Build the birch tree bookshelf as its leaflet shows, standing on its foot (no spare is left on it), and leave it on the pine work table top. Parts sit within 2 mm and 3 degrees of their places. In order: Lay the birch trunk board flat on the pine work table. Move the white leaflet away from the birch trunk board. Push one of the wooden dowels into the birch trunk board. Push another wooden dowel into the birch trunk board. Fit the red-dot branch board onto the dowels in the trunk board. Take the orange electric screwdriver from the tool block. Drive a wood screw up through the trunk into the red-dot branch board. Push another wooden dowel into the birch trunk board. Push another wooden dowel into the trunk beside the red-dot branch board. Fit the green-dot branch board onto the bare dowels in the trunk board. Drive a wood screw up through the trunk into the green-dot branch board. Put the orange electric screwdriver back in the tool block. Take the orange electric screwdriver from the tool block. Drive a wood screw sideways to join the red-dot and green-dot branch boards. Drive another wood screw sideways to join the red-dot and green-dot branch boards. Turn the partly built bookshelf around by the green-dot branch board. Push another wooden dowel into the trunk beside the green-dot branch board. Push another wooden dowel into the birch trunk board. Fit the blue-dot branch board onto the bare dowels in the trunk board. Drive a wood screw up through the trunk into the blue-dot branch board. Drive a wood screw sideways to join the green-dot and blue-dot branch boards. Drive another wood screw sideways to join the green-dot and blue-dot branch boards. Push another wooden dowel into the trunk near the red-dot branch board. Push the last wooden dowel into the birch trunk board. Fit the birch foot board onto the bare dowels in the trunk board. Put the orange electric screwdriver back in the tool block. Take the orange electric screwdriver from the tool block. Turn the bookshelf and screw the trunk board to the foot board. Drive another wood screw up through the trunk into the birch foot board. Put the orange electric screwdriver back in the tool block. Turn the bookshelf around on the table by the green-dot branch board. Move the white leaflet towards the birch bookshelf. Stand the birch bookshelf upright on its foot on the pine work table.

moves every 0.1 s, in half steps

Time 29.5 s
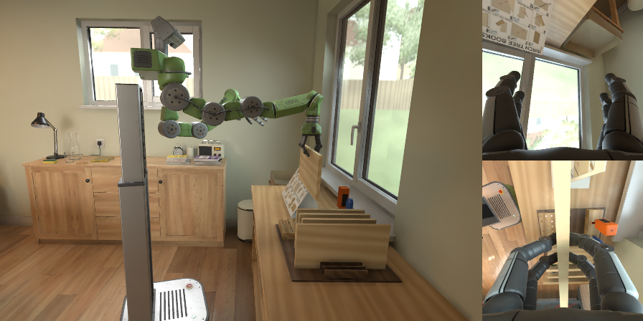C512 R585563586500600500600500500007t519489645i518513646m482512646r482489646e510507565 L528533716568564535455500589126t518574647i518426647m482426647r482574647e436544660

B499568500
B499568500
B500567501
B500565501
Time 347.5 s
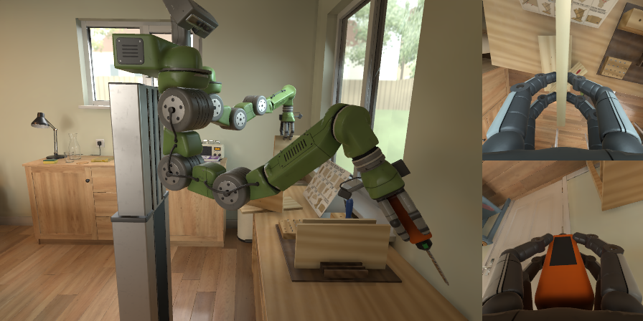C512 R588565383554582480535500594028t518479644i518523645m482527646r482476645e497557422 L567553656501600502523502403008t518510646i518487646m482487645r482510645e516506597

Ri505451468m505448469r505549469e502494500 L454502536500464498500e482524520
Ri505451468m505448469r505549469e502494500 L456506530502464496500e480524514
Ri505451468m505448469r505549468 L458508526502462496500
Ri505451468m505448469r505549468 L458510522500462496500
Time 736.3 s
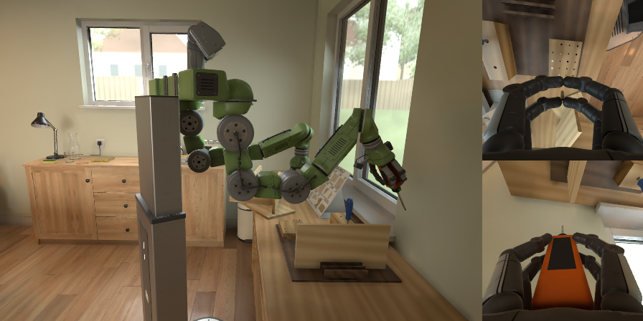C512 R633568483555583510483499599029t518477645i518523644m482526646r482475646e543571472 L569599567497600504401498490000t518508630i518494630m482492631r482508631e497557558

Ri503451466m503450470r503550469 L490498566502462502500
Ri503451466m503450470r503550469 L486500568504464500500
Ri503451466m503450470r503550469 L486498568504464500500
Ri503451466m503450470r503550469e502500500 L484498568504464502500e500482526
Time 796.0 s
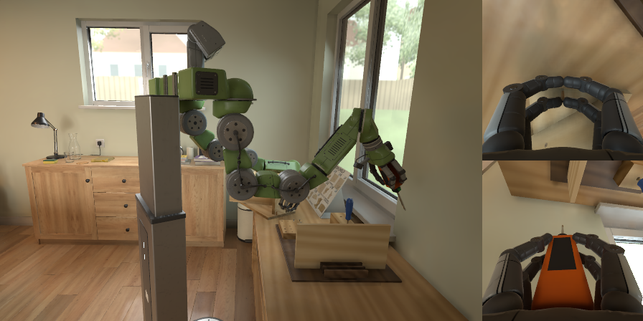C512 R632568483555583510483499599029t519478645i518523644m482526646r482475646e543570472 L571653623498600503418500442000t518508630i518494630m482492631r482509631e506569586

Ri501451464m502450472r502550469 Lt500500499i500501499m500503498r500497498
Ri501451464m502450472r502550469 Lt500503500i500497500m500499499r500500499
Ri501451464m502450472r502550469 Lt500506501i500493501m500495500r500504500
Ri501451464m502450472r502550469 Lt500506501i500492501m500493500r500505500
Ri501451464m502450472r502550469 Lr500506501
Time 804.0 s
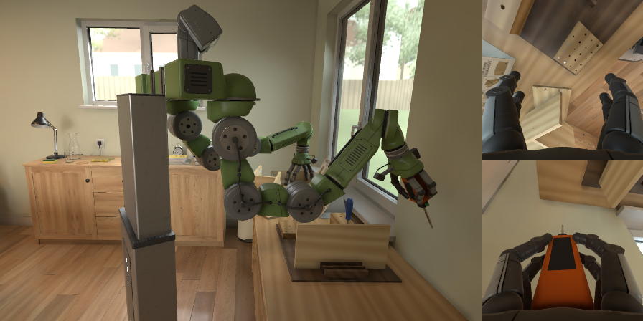C512 R632568447555583510483500599029t519478645i518523644m482526646r482475646e543570436 L574598582498600503418500442126t518574646i518426647m482426646r482574647e506547547

Ri502451464m502450471r502550469
Ri502451464m502450471r502550469
Ri502451464m502450471r502550468
Ri502451464m502450471r502550468
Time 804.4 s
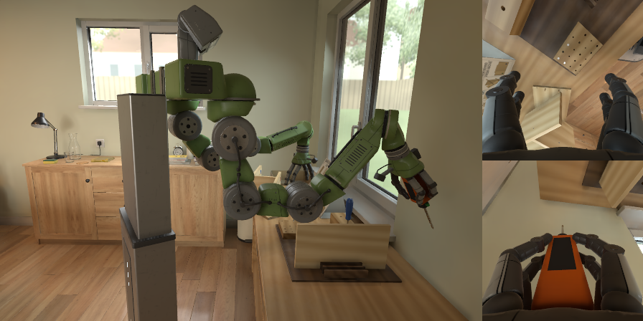C512 R632568446555583510484499599029t519478645i518523644m482526646r482475646e543571435 L575597580498600503418500442126t518574646i518426647m482426646r482574647e506547546

Ri502451464m502450471r502550468
Ri502451464m502450471r502550469
Ri502451464m502450471r502550469
Ri502451464m502450471r502550468 L500498488500496500500t500494500i500505500m500507500r500495500
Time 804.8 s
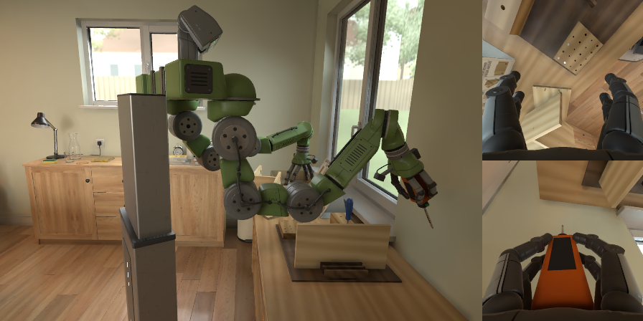C512 R632568447555583510483500599029t519478645i518523644m482526646r482475646e543571436 L575598581498600503418500442126t518574646i518426647m482426646r482574647e506547546

Ri502451464m502450471r502550468e502496502 L512496466500490500500t500488500i500511500m500512500r500489500e512508488
Ri502451464m502450471r502550468 L524496442500482498500t500488500i500512500m500513500r500488500
Ri502451464m502450471r502550469 L532498424500476498500t500490500i500511500m500512500r500489500
Ri502451464m502450471r502550469 L538500416500472498500t500493500i500511500m500513500r500489500
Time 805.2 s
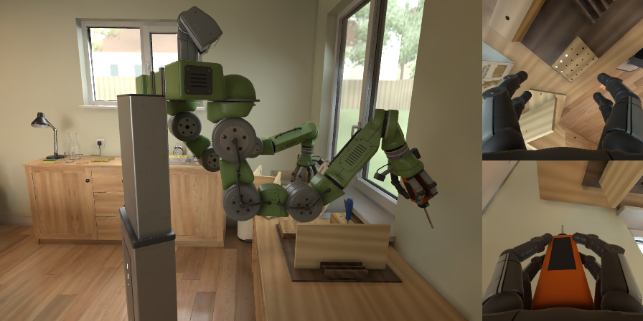C512 R632568446555583510484499599029t519478645i518523644m482526646r482475646e543570435 L580598570498600503426500433107t518561646i518439647m482440646r482561647e509547542

Ri502451464m502450471r502550469 L540502412500470498500t500495500i500511500m500513500r500489500
Ri502451464m502450471r502550468 L540504408498470498500t500495500i500511500m500513500r500489500
Ri502451464m502450471r502550468 L538504406498468498500t500494500i500511500m500513500r500489500
Ri502451464m502450471r502550469 L534506406498468498500t500493500i500511500m500513500r500489500
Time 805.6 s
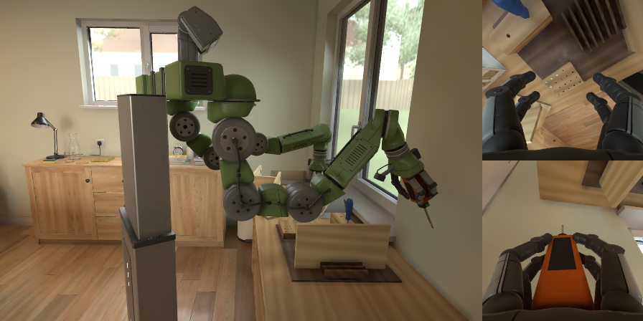C512 R632568446555583510483499599029t519478645i518523644m482526646r482475646e543570436 L589599551498600502443500418087t518554647i518451647m482455646r482548647e515543533

Ri502451464m502450471r502550469 L528504406500468496500t500492500i500511500m500512500r500489500
Ri502451464m502450471r502550469 L520502404500468496500t500491500i500512500m500512500r500488500
Ri502451464m502450471r502550468 L514502400498468498500t500491500i500512500m500512500r500488500
Ri502451464m502450471r502550468 L508504400498470498500t500491500i500512500m500512500r500488500
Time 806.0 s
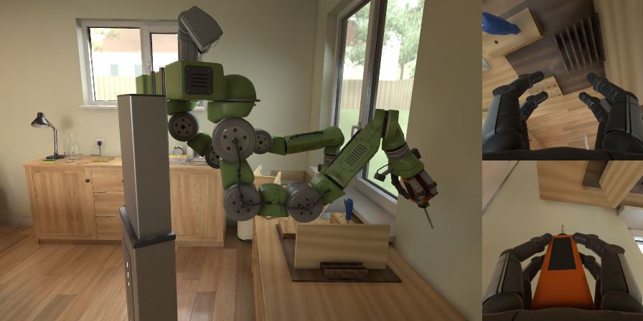C512 R632568446555583510483499599029t519478645i518523644m482526646r482475646e543570436 L594600533499600502461501408066t518545647i518463647m482467646r482537647e518539523

Ri502451464m502450471r502550469 L504508400498472498500t500490500i500512500m500510500r500488500
Ri502451464m502450471r502550469 L504512402498472498500t500488500i500511500m500504500r500493500
Ri502451464m502450471r502550469 L504518402498472498500t500488500i500506500m500503500r500494500
Ri502451464m502450471r502550468 L502524406498474498500t500488500i500504500r500496500
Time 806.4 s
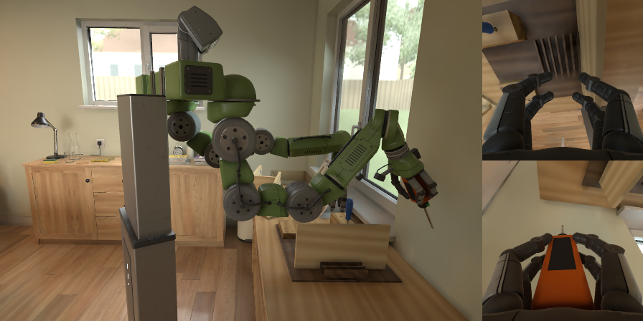C512 R632568446555583510483499599029t519478645i518523644m482526646r482475646e543570436 L597603509499600501484501401037t518530647i518477647m482477646r482524647e519539513

Ri502451464m502450471r502550468 L502526416498476498500t500498499i500506498m500505499r500494498
Ri502451464m502450471r502550469 L502522432500480498500t500490497i500518494m500517495r500481494
Ri502451464m502450471r502550469 L502516452500486498500t500496500i500501500m500500501r500499500
Ri502451464m502450471r502550469 L498510472498492498500t500491498i500508497m500508497r500491497
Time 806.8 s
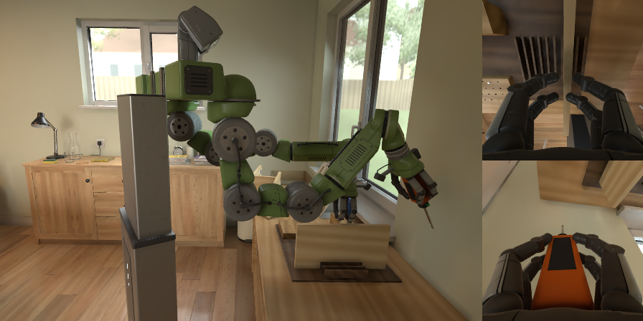C512 R632568446555583510483499599029t519478645i518523644m482526646r482475646e543570436 L598608494500600501499501400016t518520645i518488644m482488644r482512644e522539506

Ri502451464m502450471r502550468 L496502490t500501502i500491503m500491503r500509503
Ri502451464m502450471r502550468
Ri502451464m502450471r502550469 Lm500493502
Ri502451464m502450471r502550469 Li500496501
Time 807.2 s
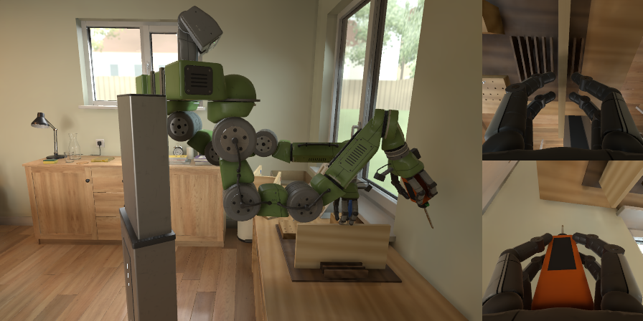C512 R632568446555583510483499599029t519478645i518523644m482526646r482475646e543570436 L598609493500600500500500400025t518521647i518481646m482480647r482520646e522539505

Ri502451464m502450471r502550469
Ri502451464m502450471r502550469
Ri502451464m502450471r502550469 L494504502e504508500
Ri502451464m502450471r502550469e504498500 L494510502e502518500
Ri502451464m502450471r502550469e502496500 L494514502e502524500
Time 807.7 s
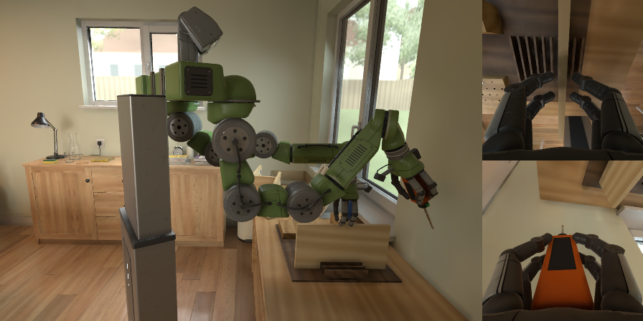C512 R632569446555583510483499599029t519478645i518523644m482526646r482475646e543570436 L598610493500600500500500400026t518521647i518479647m482479646r482521647e521541505

Ri502451464m502450471r502550469 L494516502
Ri502451464m502450471r502550469 L494518502
Ri502451464m502450471r502550469 L494516500
Ri502451464m502450471r502550469 L494516500
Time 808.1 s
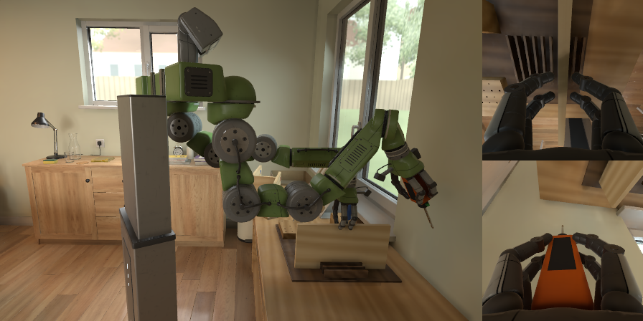C512 R632568446555583510483499599029t519478645i518523644m482526646r482475646e543570436 L598614493500600500500500400026t518521647i518479647m482479646r482521647e521544505

Ri502451464m502450471r502550469 L496514500
Ri502451464m502450471r502550469 L496508502
Ri502451464m502450471r502550469 L496502502
Ri502451464m502450471r502550469
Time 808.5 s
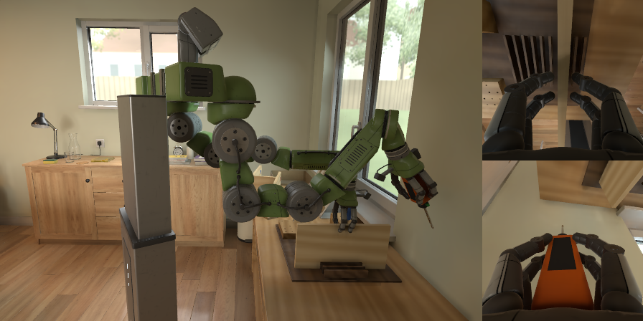C512 R632568446555583510483499599029t519478645i518523644m482526646r482475646e543570436 L598616493500600500500500400026t518521647i518479647m482479646r482521647e521545505

Ri502451464m502450471r502550469
Ri502451464m502450471r502550469 Lt500497500i500502500m500502500r500498500
Ri502451464m502450471r502550469 L494500500t500494500i500505500m500505500r500495500
Ri502451464m502450471r502550469
Ri502451464m502450471r502550469 Lt500494500i500505500m500505500r500495500
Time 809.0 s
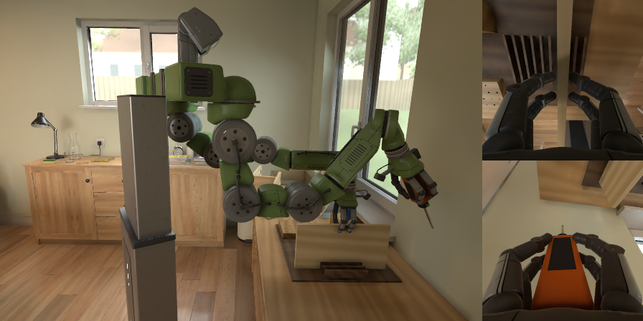C512 R632568446555583510483499599029t519478645i518523644m482526646r482475646e543570436 L598617493500600500500500400018t518516647i518483647m482483647r482517647e521546505

Ri502451464m502450471r502550469 Lt500494500i500505500m500505500r500495500
Ri502451464m502450471r502550469 Lt500494500i500505500m500505500r500495500
Ri502451464m502450471r502550469 L496498502t500499500i500501500m500501500r500495500
Ri502451464m502450471r502550469 Lt500493497i500508497m500508497r500492497
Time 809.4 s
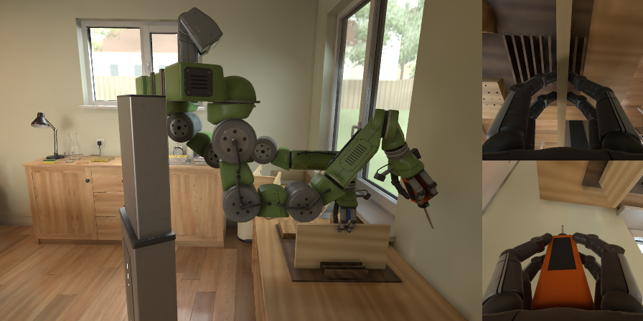C512 R632568446555583510483499599029t519478645i518523644m482526646r482475646e543570436 L598616493500600500500500400012t518513648i518485647m482485647r482514647e521546505

Ri502451464m502450471r502550469 Lt500478489i500529485m500529485r500472485
Ri502451464m502450471r502550469 Lt500466478i500545468m500545468r500457468
Ri502451464m502450471r502550469 Lt500462473i500550459m500550459r500452460
Ri502451464m502450471r502550469 Lt500463474i500549460m500549460r500453462
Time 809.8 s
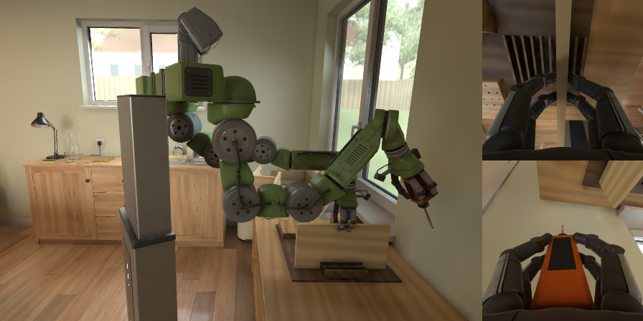C512 R632569446555583510483499599029t519478645i518523644m482526646r482475646e543570436 L598617493500600500500500400008t518511646i518487646m482487646r482511646e521546505

Ri502451464m502450471r502550469 L496496500500498500500
Ri502451464m502450471r502550469 Lt500464475r500454463
Ri502451464m502450471r502550469
Ri502451464m502450471r502550469
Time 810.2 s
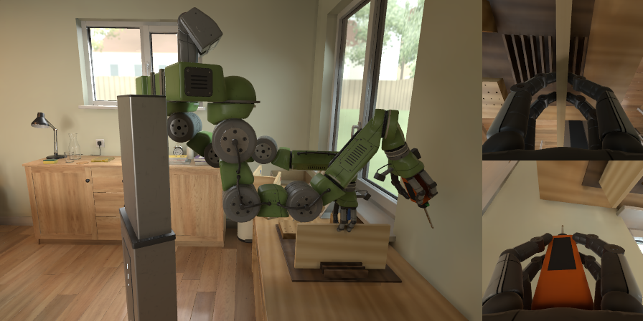C512 R632568446555583510483499599029t519478645i518523644m482526646r482475646e543570436 L598617493500600500501500400008t518510646i518487646m482487646r482511646e522545505

Ri502451464m502450471r502550469
Ri502451464m502450471r502550469
Ri502451464m502450471r502550469
Ri502451464m502450471r502550469
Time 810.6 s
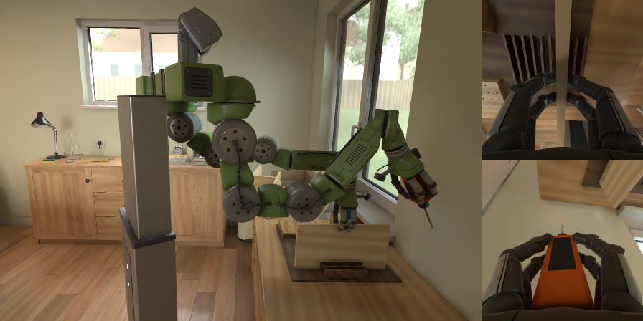C512 R632568446555583510483499599029t519478645i518523644m482526646r482475646e543570436 L598617493500600500501500400008t518510646i518487646m482487646r482511646e522545505

Ri502451464m502450471r502550469
Ri502451464m502450471r502550469
Ri502451464m502450471r502550469
Ri502451464m502450471r502550469 L494494502
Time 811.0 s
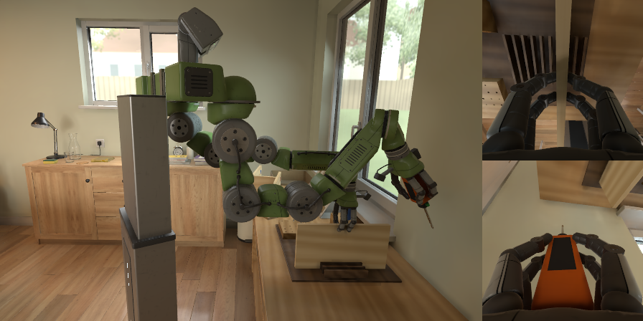C512 R632568446555583510483499599029t519478645i518523644m482526646r482475646e543570436 L598617493500600500501500400008t518510646i518487646m482487646r482511646e522545505

Ri502451464m502450471r502550469
Ri502451464m502450471r502550469 L494494502
Ri502451464m502450471r502550469
Ri502451464m502450471r502550469
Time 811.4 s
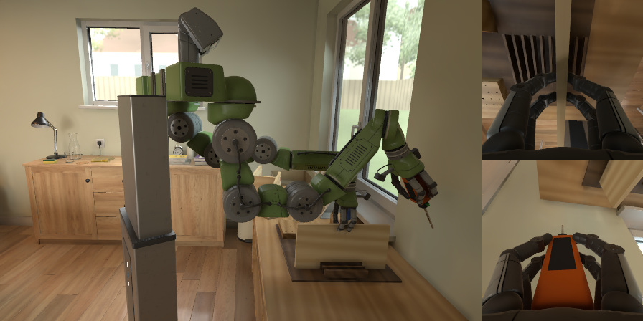C512 R633569446555583510483499599029t519478645i518523644m482526646r482475646e542570436 L598617493500600500501500400008t518510646i518487646m482487646r482511646e521546505

Ri502451464m502450471r502550469
Ri502451464m502450471r502550469
Ri502451464m502450471r502550469 L494488500
Ri502451464m502450471r502550469 L494480500e500496500
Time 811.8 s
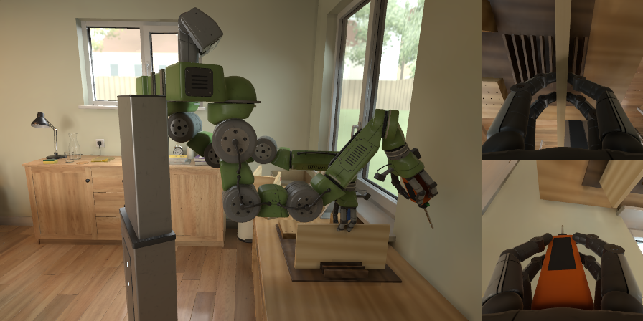C512 R632568446555583510483499599029t519478645i518523644m482526646r482475646e542570436 L598617493500600500501500400008t518510646i518487646m482487646r482511646e521545505

Ri502451464m502450471r502550469 L494468502e498498500
Ri502451465m502450471r502550469e504498500 L494460502e502500500
Ri502451465m502450471r502550469 L494440502
Ri502451465m502450471r502550469 L496420500
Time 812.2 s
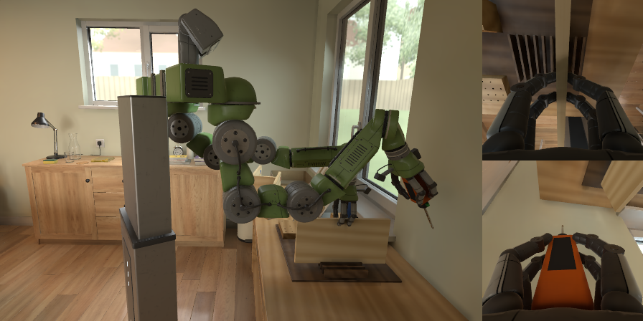C512 R632569446555583510483499599029t519478645i518523644m482526646r482475646e543570436 L598611493500600500501500400008t518510646i518487646m482487646r482511646e521545506

Ri502451464m502450471r502550469 L496402500
Ri502451464m502450471r502550469 L494392500
Ri502451465m502450471r502550469 L494384500
Ri502451465m502450471r502550469 L494382502
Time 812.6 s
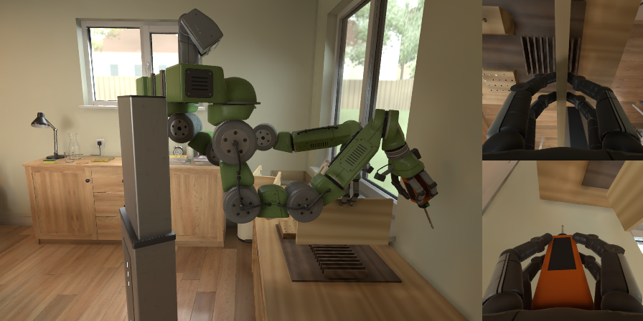C512 R632569446555583510483499599029t519478645i518523644m482526646r482475646e542570436 L598591493500600500501500400008t518510646i518487646m482487646r482511646e521532505

Ri502451465m502450471r502550469 L494386504500502500500
Ri502451465m502450471r502550469 L494388506
Ri502451465m502450471r502550469 L494406516500508500500
Ri502451465m502450471r502550469e504496500 L496428530500516500500e518486512
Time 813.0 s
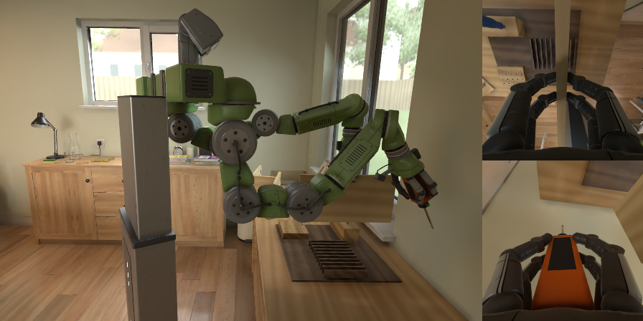C512 R632569446555583510483499599029t519478645i518523644m482526646r482475646e542570436 L598569494501600500500500400008t518510646i518487646m482487646r482511646e522519506

Ri502451465m502450471r502550469 L498456546500524500500
Ri502451465m502450471r502550469 L500478560500532500500
Ri502451465m502450471r502550469 L500490568500536500500
Ri502451465m502450471r502550469 L500494570500538500500
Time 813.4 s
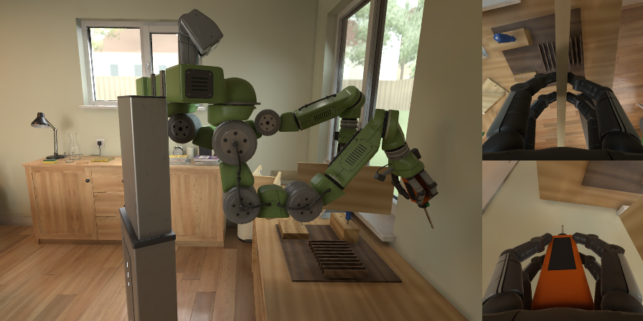C512 R633569446555583510483499599029t519478645i518523644m482526646r482475646e542570436 L599562506500600500477500403008t518510646i518487646m482487646r482511646e524521512

Ri502451465m502450471r502550469 L498494570500538500500
Ri502451465m502450471r502550469 L496494568500538500500
Ri502451465m502450471r502550469 L492496568502538500500
Ri502451465m502450471r502550469 L490496568500538498500
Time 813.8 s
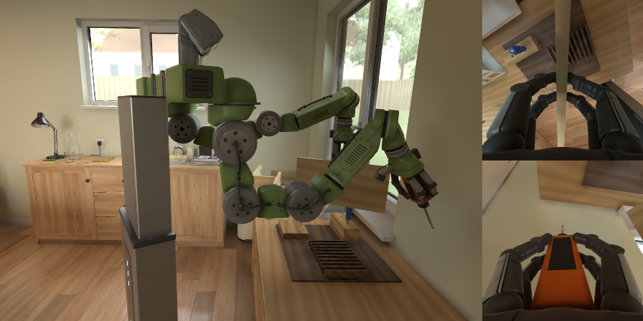C512 R632568446555583510483499599029t519478645i518523644m482526646r482475646e542570436 L600562518500600500454499411008t518510646i518487646m482487646r482511646e525522519

Ri502451465m502450471r502550469 L490494570500538498500
Ri502451465m502450471r502550469 L490494570500538500500
Ri502451465m502450471r502550469 L488494570502536500500
Ri502451465m502450471r502550469 L486494568500536500500e498494536
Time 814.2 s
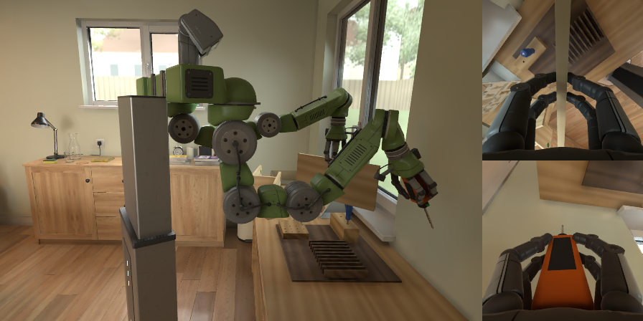C512 R632568446555583510483499599029t519478645i518523644m482526646r482475646e542570436 L599562535500600500429500430008t518510646i518487646m482487646r482511646e525524527

Ri502451465m502450471r502550469 L484494568500538500500e496494536
Ri502451465m502450471r502550469 L482492568500538498500e496498536
Ri502451465m502450471r502550469 L480494566500538498500e494500536
Ri502451465m502450471r502550469 L478494566500538500500e494496536
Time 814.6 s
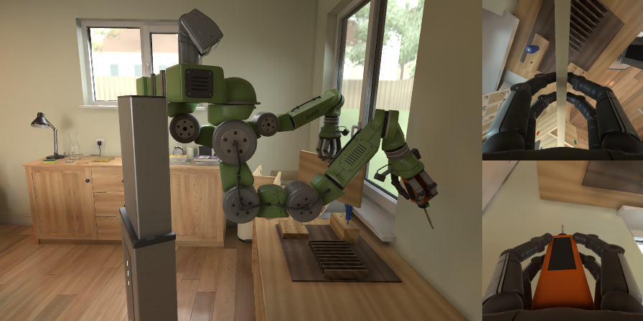C512 R632569446555583510483499599029t519478645i518523644m482526646r482475646e542570435 L597562549501600499412500452008t518510646i518487646m482487646r482511646e524524534

Ri502451465m502450471r502550469 L478494566502538500500e494492536
Ri502451465m502450471r502550469 L476496566502538500500
Ri502451465m502450471r502550469 L480494548500528500500
Ri502451465m502450471r502550469 L486494522
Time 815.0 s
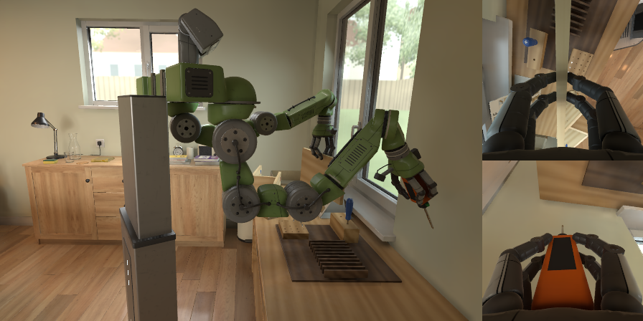C512 R632569446555583510483499599029t519478645i518523644m482526646r482475646e542570435 L593562562500600500403500476008t518510646i518487646m482487646r482511646e522523541

Ri502451465m502450471r502550469
Ri502451465m502450471r502550469
Ri502451465m502450471r502550469
Ri502451465m502450471r502550469
